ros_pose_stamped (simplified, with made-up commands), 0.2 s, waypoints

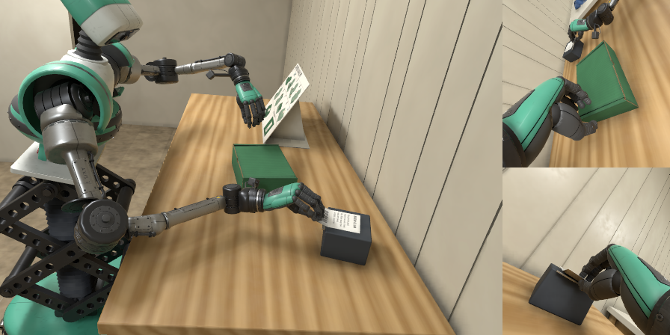R 678 -336 88, 82 -33 -46, 43 -18 89, 0, tips 16 40 124, 21 53 124, 4 53 126, -13 51 122, -27 50 110. L 558 141 151, 20 -4 -98, -23 97 -9, 32, tips 15 -23 125, 21 -70 126, 4 -71 126, -13 -71 122, -28 -73 109. Base. Camera 357 -1090 589, 16 88 -44, 99 -14 9
right_pose: {position: {x: 0.6777, y: -0.3361, z: 0.0876}, orientation: {x: 0.710, y: 0.477, z: 0.290, w: 0.429}}
right_gripper: {position: 0.0000}
right_thumb: {thumb_x: 0.0156, thumb_y: 0.0397, thumb_z: 0.1235}
right_index: {index_x: 0.0209, index_y: 0.0531, index_z: 0.1244}
right_middle: {middle_x: 0.0037, middle_y: 0.0527, middle_z: 0.1256}
right_ring: {ring_x: -0.0127, ring_y: 0.0513, ring_z: 0.1216}
right_little: {little_x: -0.0273, little_y: 0.0500, little_z: 0.1095}
left_pose: {position: {x: 0.5575, y: 0.1412, z: 0.1512}, orientation: {x: -0.120, y: 0.987, z: -0.033, w: 0.097}}
left_gripper: {position: 0.0321}
left_thumb: {thumb_x: 0.0150, thumb_y: -0.0232, thumb_z: 0.1245}
left_index: {index_x: 0.0209, index_y: -0.0701, index_z: 0.1256}
left_middle: {middle_x: 0.0039, middle_y: -0.0706, middle_z: 0.1256}
left_ring: {ring_x: -0.0126, ring_y: -0.0707, ring_z: 0.1220}
left_little: {little_x: -0.0277, little_y: -0.0732, little_z: 0.1093}
base: {forward: 0.0000, left: 0.0000, turn_left: 0.000}

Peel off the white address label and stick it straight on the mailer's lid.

right_pose: {position: {x: 0.6779, y: -0.3365, z: 0.1117}, orientation: {x: 0.711, y: 0.477, z: 0.291, w: 0.428}}
right_gripper: {position: 0.0003}
right_thumb: {thumb_x: 0.0150, thumb_y: 0.0434, thumb_z: 0.1228}
right_index: {index_x: 0.0208, index_y: 0.0529, index_z: 0.1244}
right_middle: {middle_x: 0.0046, middle_y: 0.0498, middle_z: 0.1248}
right_ring: {ring_x: -0.0124, ring_y: 0.0506, ring_z: 0.1214}
right_little: {little_x: -0.0273, little_y: 0.0499, little_z: 0.1095}
left_pose: {position: {x: 0.5573, y: 0.1412, z: 0.1516}, orientation: {x: -0.120, y: 0.987, z: -0.033, w: 0.097}}
left_gripper: {position: 0.0325}
left_thumb: {thumb_x: 0.0148, thumb_y: -0.0236, thumb_z: 0.1249}
left_index: {index_x: 0.0208, index_y: -0.0703, index_z: 0.1256}
left_middle: {middle_x: 0.0040, middle_y: -0.0703, middle_z: 0.1258}
left_ring: {ring_x: -0.0126, ring_y: -0.0715, ring_z: 0.1220}
left_little: {little_x: -0.0275, little_y: -0.0735, little_z: 0.1095}
base: {forward: 0.0001, left: 0.0000, turn_left: 0.000}
